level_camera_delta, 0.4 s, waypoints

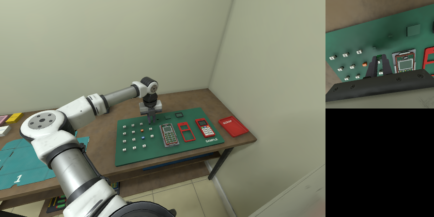R -62 506 480, 0 100 0, 97 0 23, 14. Base. Camera 568, 0 66 76, 100 0 0

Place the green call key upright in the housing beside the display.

R560500445499501500498 B500500500
